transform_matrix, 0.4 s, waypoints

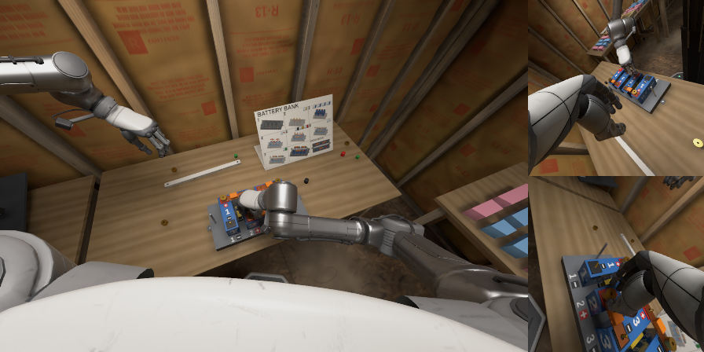R 380 84 139, 1 -1 -100, 40 92 -1, 25, tips 15 30 134, 26 72 135, 6 69 134, -11 45 64. L 485 400 333, 0 -1 -100, -3 100 -1, 28, tips 15 -29 134, 26 -73 136, 7 -72 135, -11 -43 71. Base. Head 5 55. Camera 126 9 760, 57 5 -82, 9 -100 0
right matrix: -0.917 0.398 0.012 0.380 0.398 0.917 -0.011 0.084 -0.015 -0.005 -1.000 0.139; gripper: 0.025; thumb: 0.015 0.030 0.134; index: 0.026 0.072 0.135; middle: 0.006 0.069 0.134; ring: -0.011 0.045 0.064
left matrix: -1.000 -0.026 -0.004 0.485 -0.026 1.000 -0.007 0.400 0.004 -0.007 -1.000 0.333; gripper: 0.028; thumb: 0.015 -0.029 0.134; index: 0.026 -0.073 0.136; middle: 0.007 -0.072 0.135; ring: -0.011 -0.043 0.071
base: 0.000 0.000 0.000
head: 0.093 0.961

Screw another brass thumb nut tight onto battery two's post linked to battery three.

right matrix: -0.893 -0.450 0.006 0.380 -0.450 0.893 -0.002 0.084 -0.005 -0.004 -1.000 0.141; gripper: 0.027; thumb: 0.015 0.029 0.134; middle: 0.006 0.072 0.135; ring: -0.011 0.044 0.071
left matrix: -1.000 -0.026 -0.003 0.485 -0.026 1.000 -0.008 0.401 0.004 -0.008 -1.000 0.333; gripper: 0.029; thumb: 0.015 -0.029 0.133; middle: 0.007 -0.073 0.135; ring: -0.011 -0.044 0.071
base: 0.000 0.000 -0.001
head: 0.095 0.961
